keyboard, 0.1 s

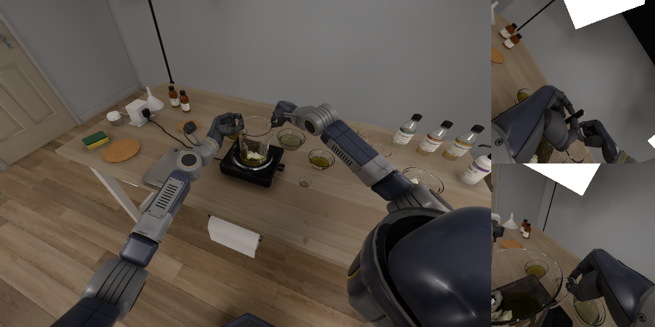R 103 430 622, -35 87 35, -7 -40 91, 0, tips 15 39 123, 17 50 125, 6 45 63, -10 43 56, -22 42 51. L -9 367 554, 92 -11 38, 38 -3 -93, 1, tips 18 -34 107, 19 -55 108, 6 -45 67, -10 -41 60, -21 -40 54. Camera 631, 0 72 69, 100 0 0

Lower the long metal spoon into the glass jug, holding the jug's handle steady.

L> f4 s1 x1
